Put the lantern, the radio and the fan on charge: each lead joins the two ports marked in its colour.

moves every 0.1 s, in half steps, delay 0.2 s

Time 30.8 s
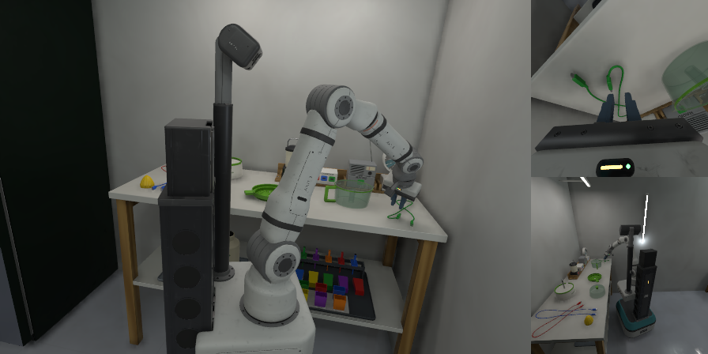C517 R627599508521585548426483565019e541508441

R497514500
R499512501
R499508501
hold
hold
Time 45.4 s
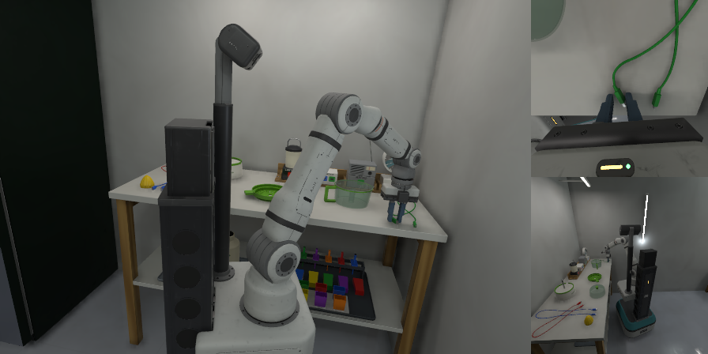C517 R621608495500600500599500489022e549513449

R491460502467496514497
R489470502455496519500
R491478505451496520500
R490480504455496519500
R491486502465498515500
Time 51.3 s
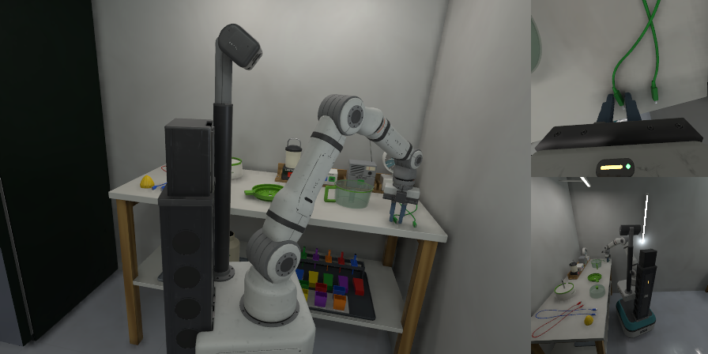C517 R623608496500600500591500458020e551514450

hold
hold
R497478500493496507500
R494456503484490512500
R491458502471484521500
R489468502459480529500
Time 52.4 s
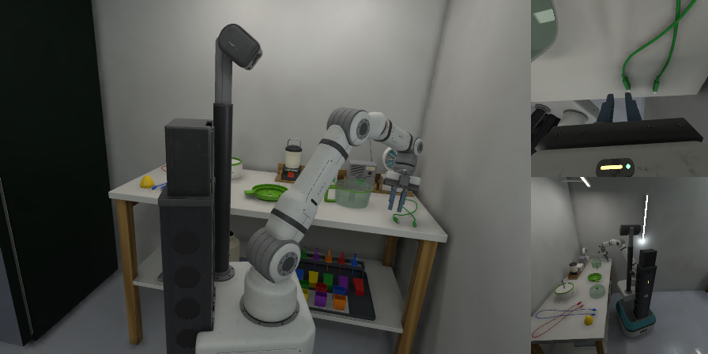C517 R620598497479591465596512474020e561524463

hold
hold
hold
hold
R500512500500482500500
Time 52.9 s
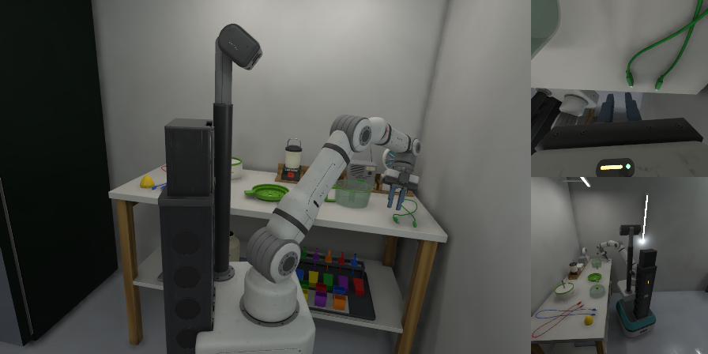C517 R620596497474585455596517478020e564528467

R499524501500466500500
R497526503500464500500
R499522499500474500500
R499520499500486500500
R497518500500494500500
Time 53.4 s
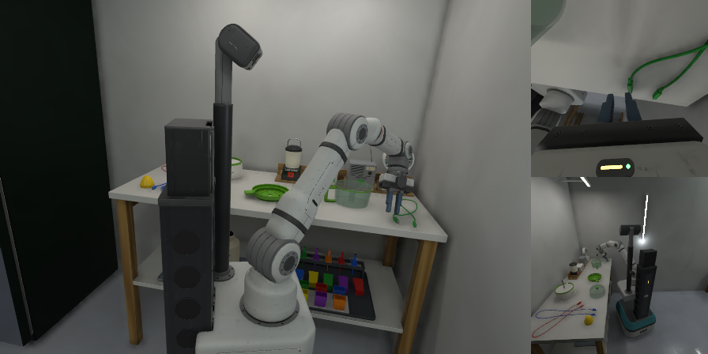C517 R620601497484585450598517498020e561527468

hold
hold
hold
R499506501
R501504501500500497500
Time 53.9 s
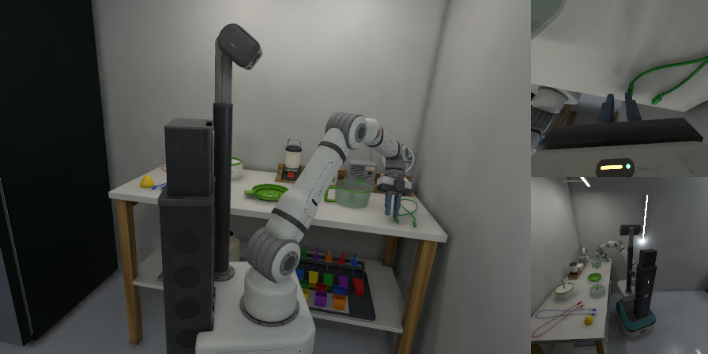C517 R619603497487585449599517503020e560526469

R506502500502500490500
R507502499502498482500
R507502499501498472500
R508504500502498466500
R508504500502498463500
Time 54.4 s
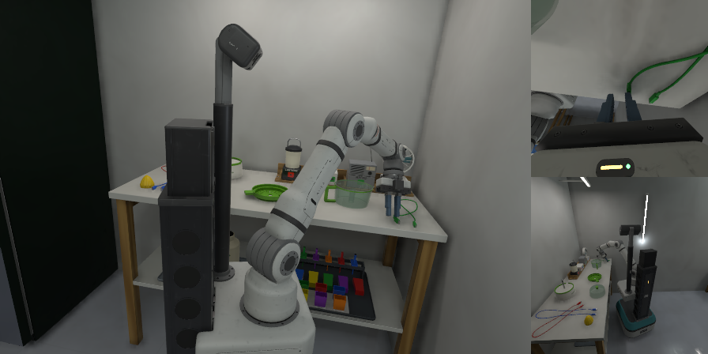C517 R621604497496586450600507504020e558525468

R508506500503498462500
R508508500503498462500
R508510500503498468500
R508510500501498477500
R511510501502498487500
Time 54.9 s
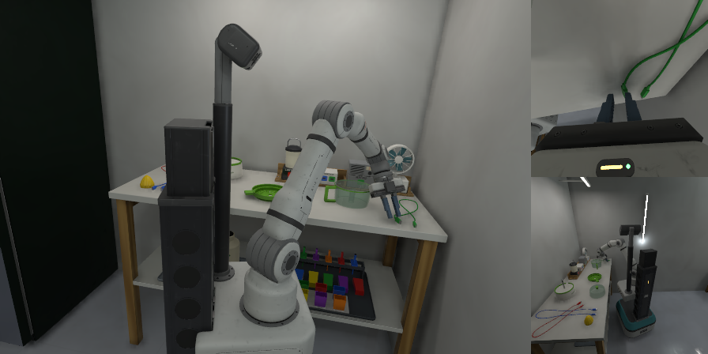C517 R623605497526583451596473505020e549518465

R518510500500496494500
R524510500500496500500
R525508501500496503500
R518504502
R514500504
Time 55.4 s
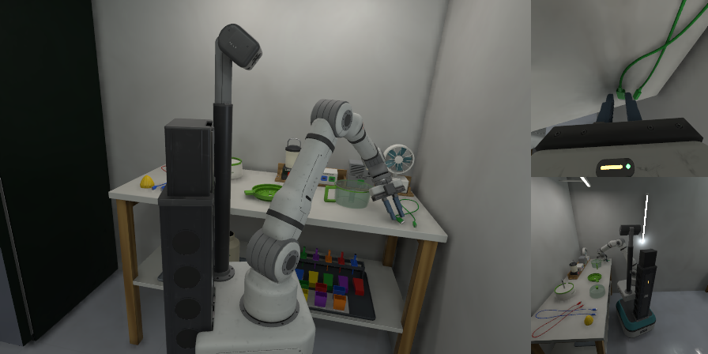C517 R627606497535581453593464508020e548518465

R508500503500500500497
R507500502
R506498500500500500496
R506500500
R503502500498500507497
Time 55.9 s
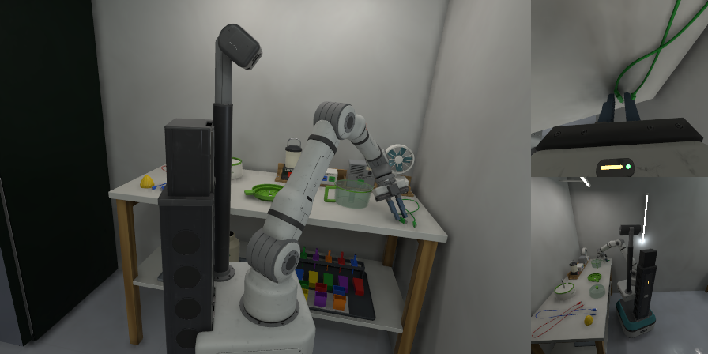C517 R630606498535581453593464508015e550519466

R501504501499498520500
R501506501497498530497
R501506499497500532500
R501506499497500532497
R501506499497500532500
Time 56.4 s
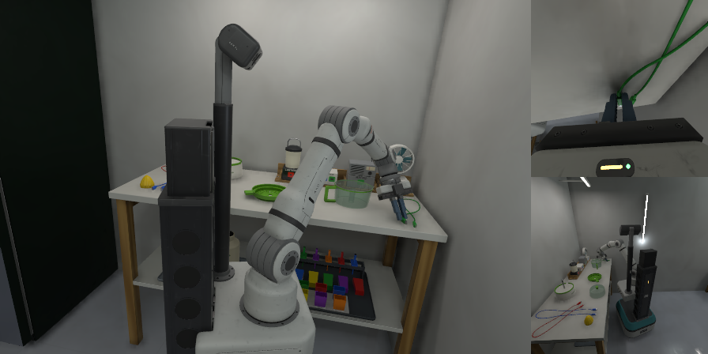C517 R631607498522585452597480510009e554522467

R503508500496500525500
hold
hold
hold
R500502500500500500519
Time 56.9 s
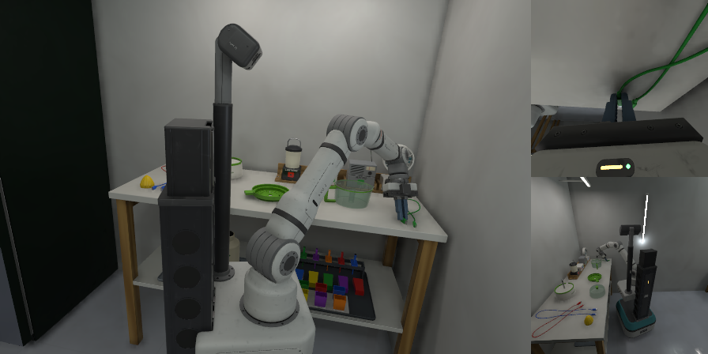C517 R631607498504587450600501510008e562528470

R500498500
hold
hold
hold
hold
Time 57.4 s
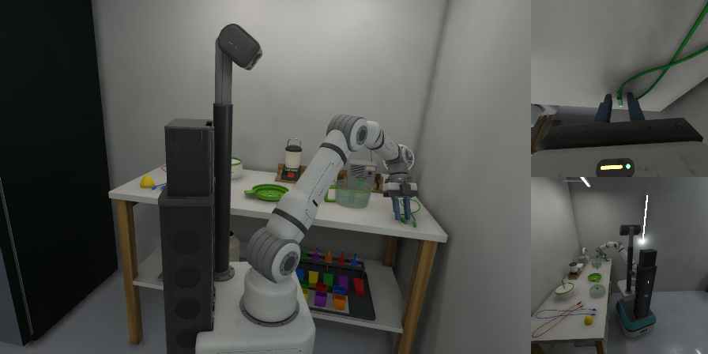C517 R631607498504587450600501510027e562528470

hold
R490470498500504508493
R479442497499508517500
R470442497499510523500
R469462498499508523500
R482482500498506515500
hold
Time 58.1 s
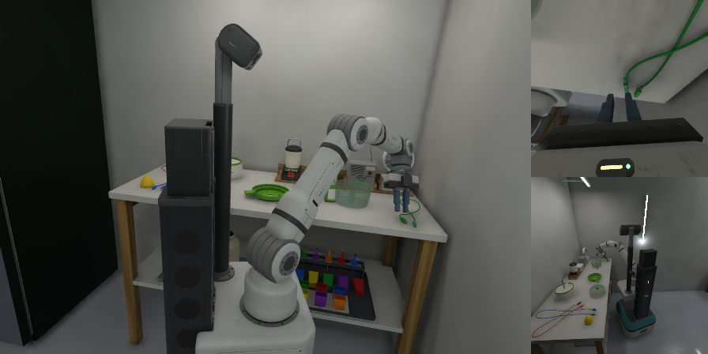C517 R627598498493586450599511505020e562527469

hold
R499500499
hold
hold
hold
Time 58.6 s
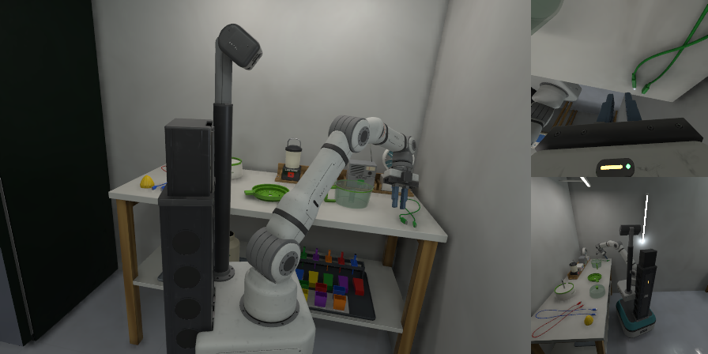C517 R625596498486585449598518502020e563528469

R513500499502496487500
R527500500503494473500
R533498500503492465500
R535500500503490462500
R531500499503492468500
R521498500503494476500
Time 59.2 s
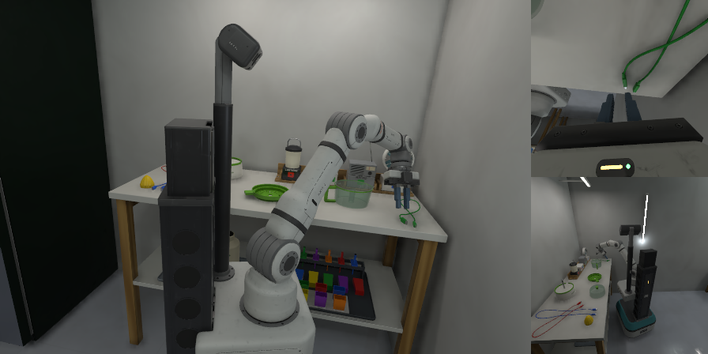C517 R629596498502587450600501506020e560525468

R511498501501496486500
R503498500
hold
hold
hold
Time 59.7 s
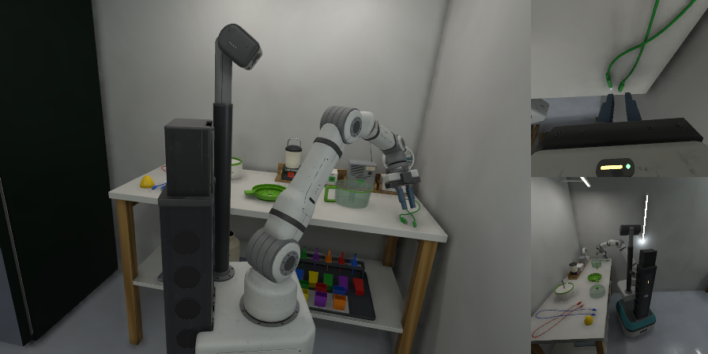C517 R634596498521585452598483511020e556522466

R500500500500500500504
hold
hold
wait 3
R504516502500502500497
R507532502501502501496
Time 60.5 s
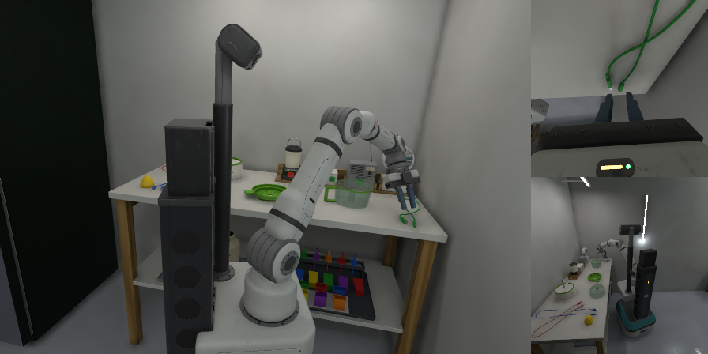C517 R634596498521585452598483511024e556522466

R507532502
R503520500
R503514500
R503514500
hold
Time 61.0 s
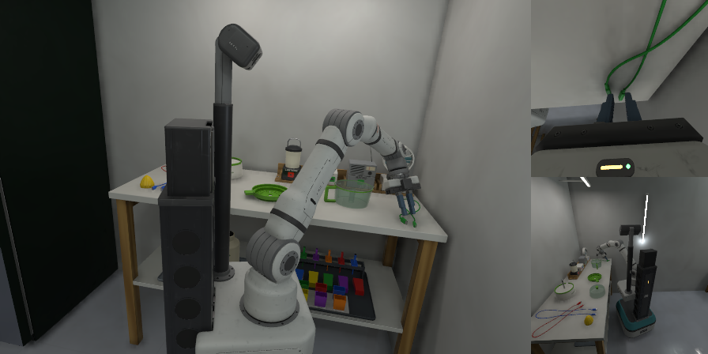C517 R635602498520586452598483510020e558524467

R500502500
hold
hold
R496502501498500507500
R492502500498500515500
R490504498499502525500
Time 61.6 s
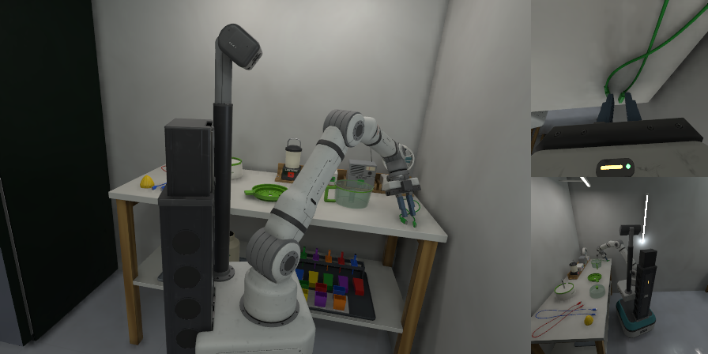C517 R636603498520586452598483510020e558524468

R490506498497502532500
R492510500497502535500
R490510498497502538500
R490512498497502538500
R493514498497502535500
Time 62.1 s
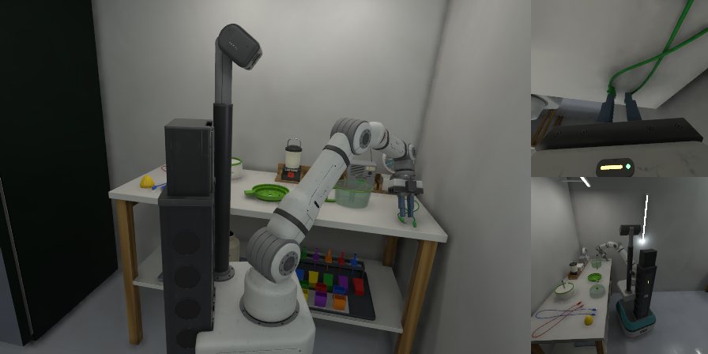C517 R633604498496586450599510509020e565530470

R493512498497502530497
R496510498499502523500
R487506498501504513496
R479500497501506504500
R475500496
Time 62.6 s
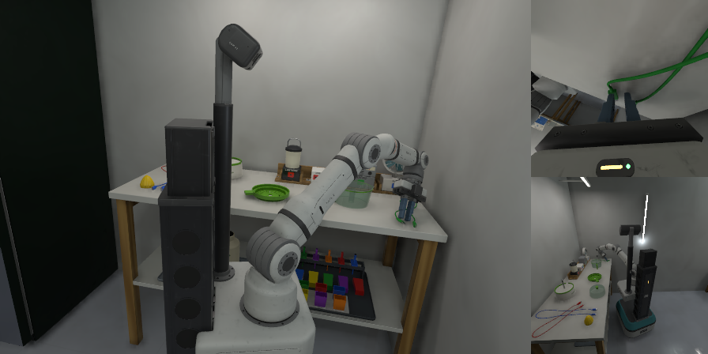C517 R631607497472581448593537507016e574541474

R476500497500504500497
R483500499
R490498501500500500497
R492500500500500500500
R492500500500500497497
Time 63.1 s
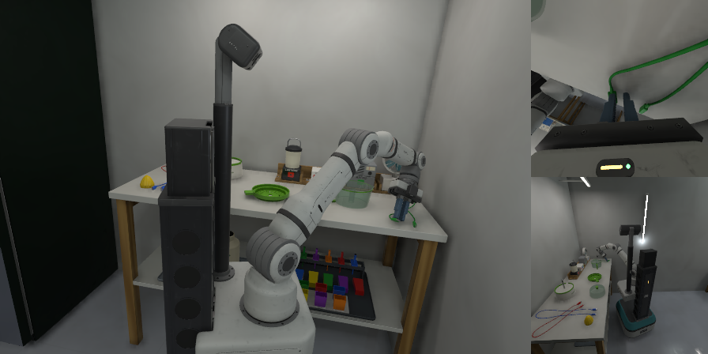C517 R626607497469580449593538503010e572538472

R494502500501500486500
R497504500501500475497
R499508499502500466500
R499510499500500465500
R497510500502500466500
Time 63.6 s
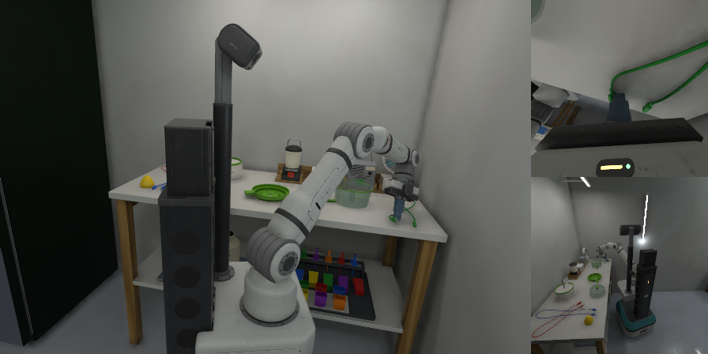C517 R625607497480584450597525504000e568533471

R499504501503500468500
R499504501501500480500
hold
hold
R500502500501500501527
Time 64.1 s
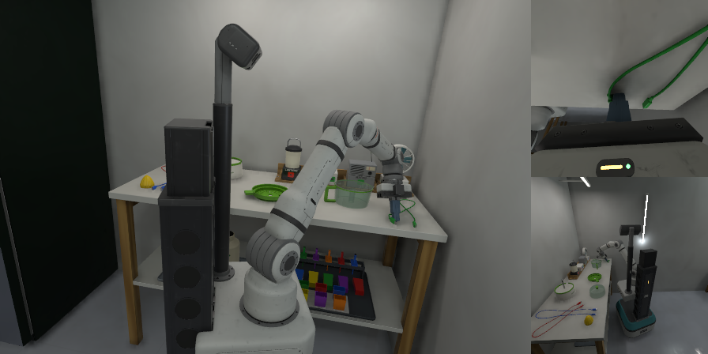C517 R624608497502587450600500504000e558525468

R500498500
hold
hold
hold
hold
hold
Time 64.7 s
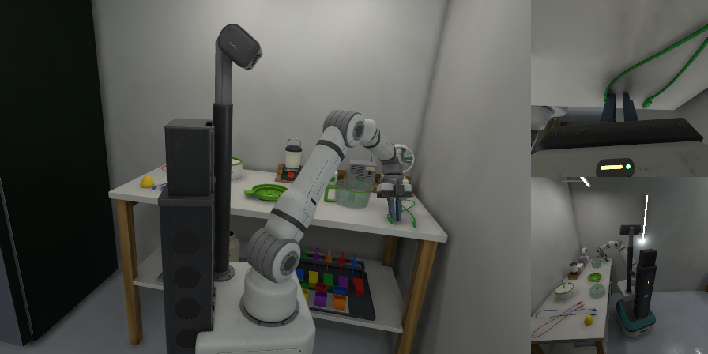C517 R624608497502587450600500504017e558525468

hold
hold
R510470502500498492491
R521442503501494483500
R527440503503490476500
R528460501503490476500
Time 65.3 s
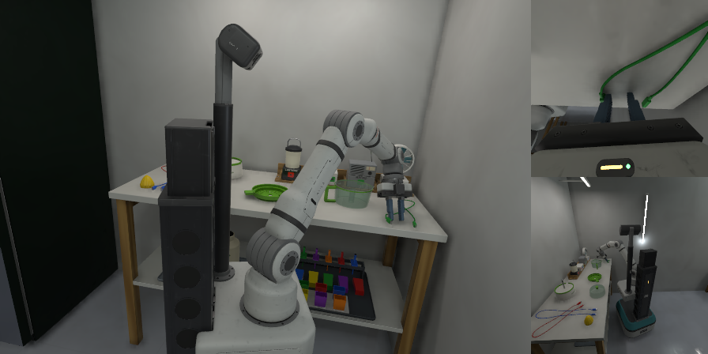C517 R625606497504587450600498504027e558524468

R518480502502494485500
R507492502500498494500
hold
hold
hold
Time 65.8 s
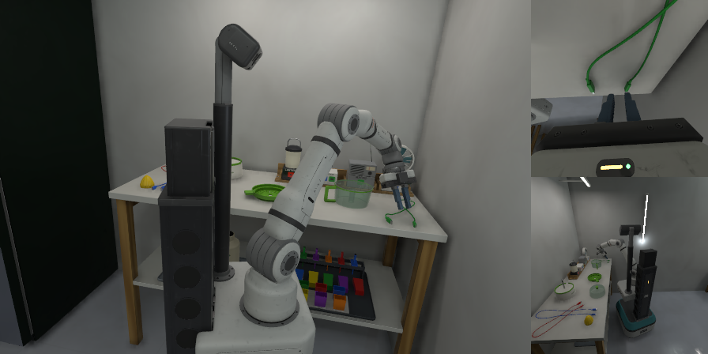C517 R630596498520586452598483510018e553520465

R479500497498500513506
R458502495497500527500
R444502494495502537500
R439500493494502538500
R449500495496502531500
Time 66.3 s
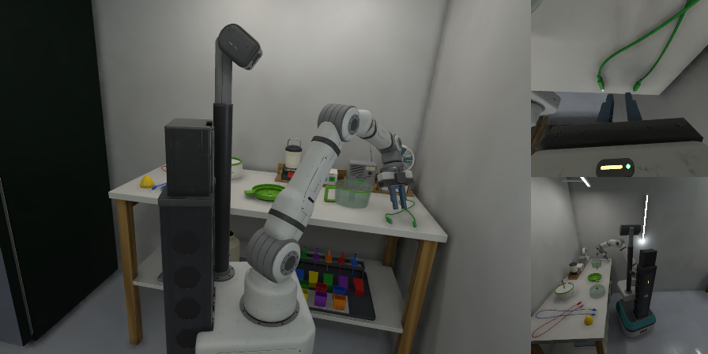C517 R624597497509587451599496510024e553520465

R463498495497502524500
R482500498
hold
hold
hold
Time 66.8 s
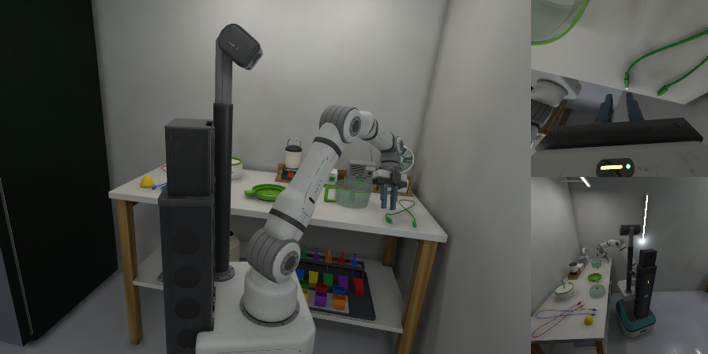C517 R615597496490585449598517509024e555521466

hold
R496516498500502500497
R492530497500504500496
R492530497
R494520497501502501497
R496514498
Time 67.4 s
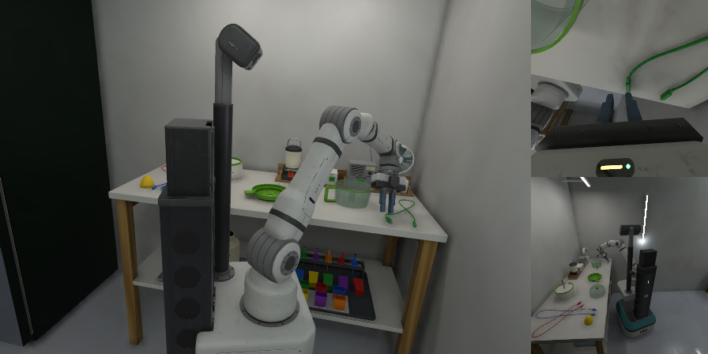C517 R614601496489585449598517507020e555522466

R499512499500500500500
R499508501
hold
hold
hold
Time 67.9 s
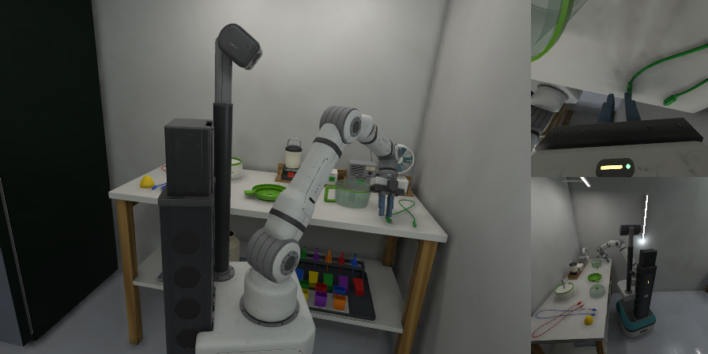C517 R613603495489585449598517507018e555522466

R503502500500498494500
R508502500502498485500
R508502500504498475500
R508502500504498469500
R508504500507496466500
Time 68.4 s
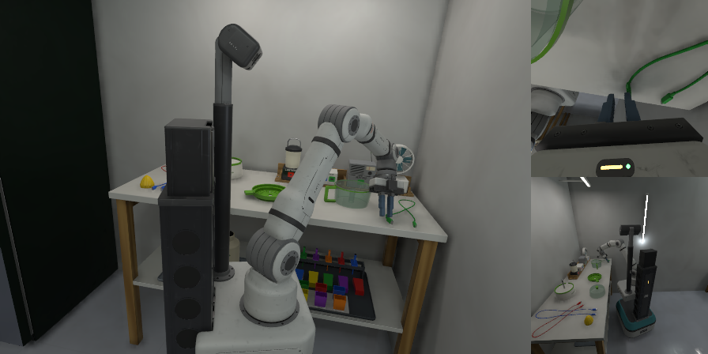C517 R614604495496586450599509508018e554521466

R508506500512496465500
R508508500513496464500
R508510500513496464500
R510512499510496472500
R510512499507498483500
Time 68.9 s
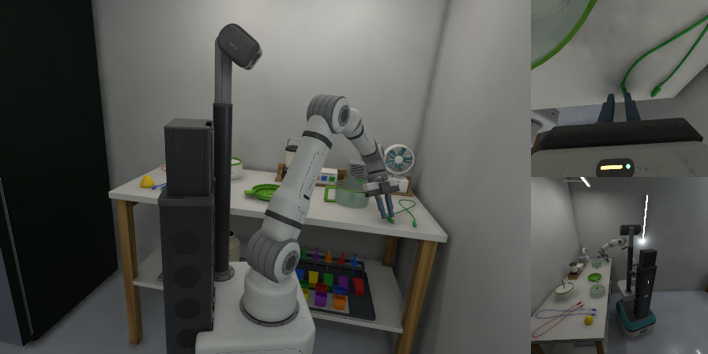C517 R616605495526587457597476510018e545515461

R507512499503500492500
R501512499
hold
hold
R500506500
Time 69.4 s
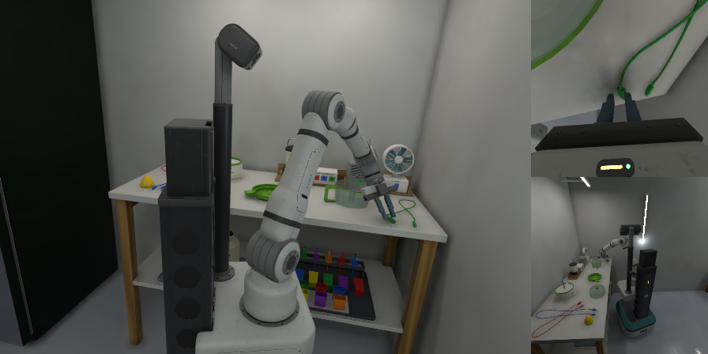C517 R618605496538584462592463510019e541512458

R503502500
hold
R506504500
R506504500
R507506499
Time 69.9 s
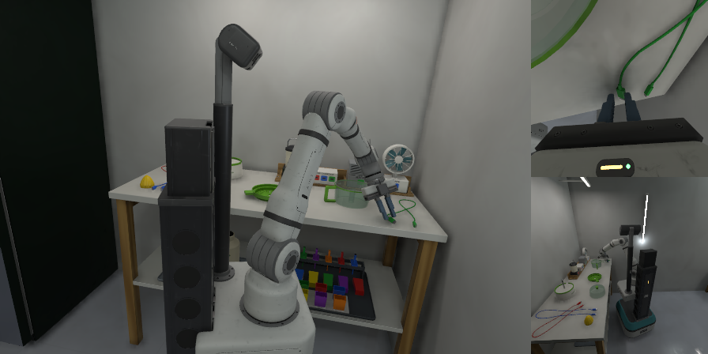C517 R618605496537584462593463510018e541512458

R506506500
R506506500
R506504500
R506502500
hold
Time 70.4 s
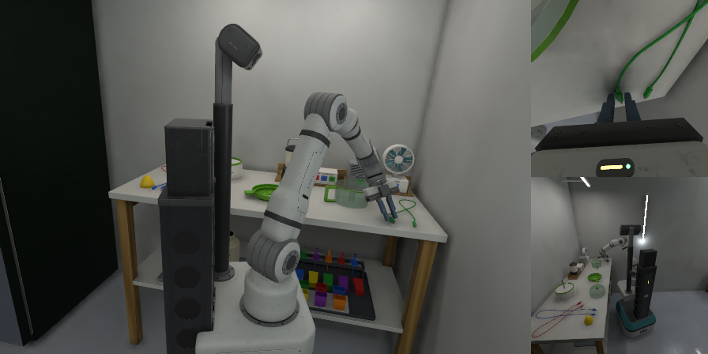C517 R620607496537585461593464510018e542513459

hold
R496488504
R491480508499498501500
R487482504497496511500
R486490494493496519500
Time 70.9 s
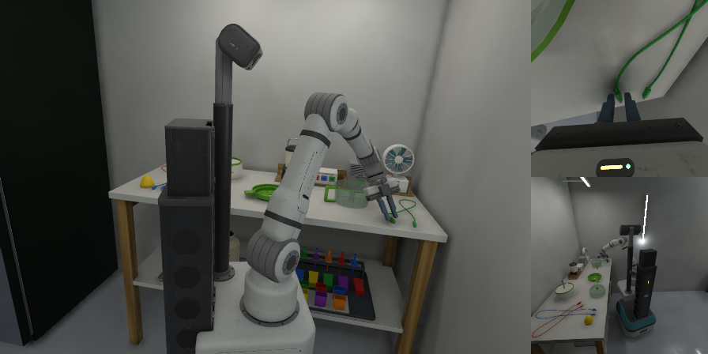C517 R620605497537585461593464510018e542513459

R488496489492496524500
R486500491493496522500
R492508494495496515500
R497510497
R500508500
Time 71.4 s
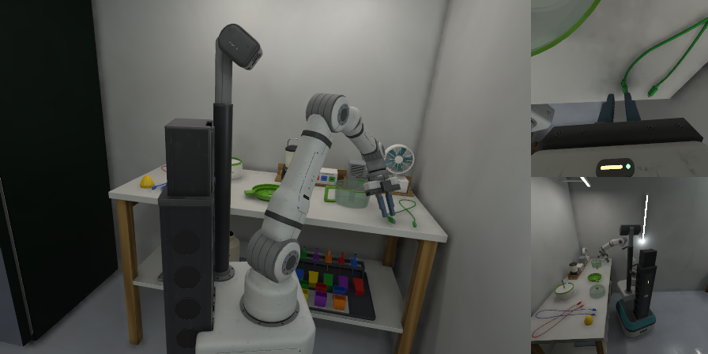C517 R616603495523588458597481515018e544514459

R503502500
hold
R506500500500500503500
R508500500500500508500
R510500502498500510500
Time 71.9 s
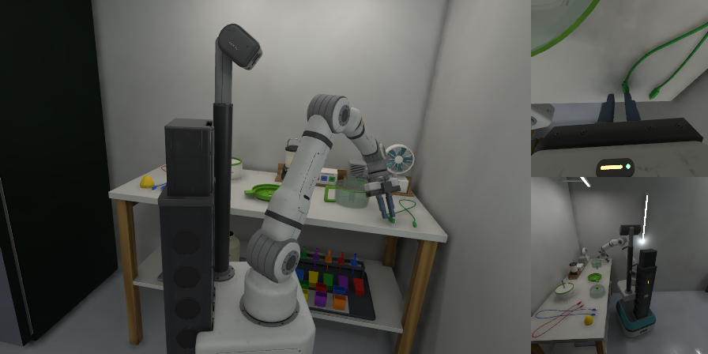C517 R617605495522588457597483516018e545514460

R510502502498500510500
R508504500498500513500
R510506502498500513500
R508506500497502511500
R508508500498500510500
